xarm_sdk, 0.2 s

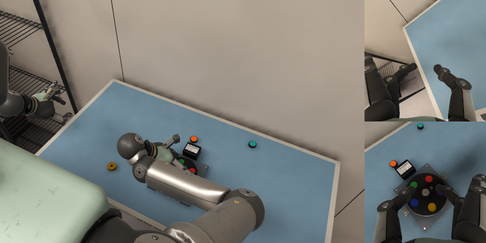R 508 -81 111, 52 -42 -75, -62 -78 1, 44, tips 0 -32 145, 23 98 134, 0 30 147, -23 98 134. L 497 387 162, 70 -4 -72, -45 -80 -39, 36, tips 0 27 145, 23 -102 129, 0 -26 147, -23 -102 129. Base. Camera 13 -297 929, 61 26 -75, 43 -90 4
right.set_servo_cartesian([508.4, -80.6, 110.7, 179.0, -41.7, -37.7])
right.set_gripper_position(298)
right.move_thumb(0.0, -31.7, 145.1)
right.move_index(23.0, 97.6, 133.5)
right.move_middle(0.0, 30.2, 146.9)
right.move_ring(-23.0, 97.7, 133.5)
left.set_servo_cartesian([496.9, 387.1, 162.5, -151.2, -35.2, -46.8])
left.set_gripper_position(241)
left.move_thumb(0.0, 27.4, 144.9)
left.move_index(23.0, -102.4, 129.4)
left.move_middle(0.0, -26.0, 146.9)
left.move_ring(-23.0, -102.2, 129.3)
base.move(0.0, 0.0, 0.0)

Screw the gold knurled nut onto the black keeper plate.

right.set_servo_cartesian([514.8, -83.3, 110.5, 179.2, -42.1, -37.0])
right.set_gripper_position(296)
right.move_thumb(0.0, -31.6, 145.2)
right.move_index(23.0, 102.3, 128.9)
right.move_middle(0.0, 30.0, 147.0)
right.move_ring(-23.0, 102.3, 128.9)
left.set_servo_cartesian([494.7, 379.5, 158.7, -152.0, -34.7, -47.8])
left.set_gripper_position(270)
left.move_thumb(0.0, 30.9, 144.9)
left.move_index(23.0, -102.5, 129.7)
left.move_middle(0.0, -29.0, 147.0)
left.move_ring(-23.0, -102.3, 129.2)
base.move(0.0, 0.2, 0.0)
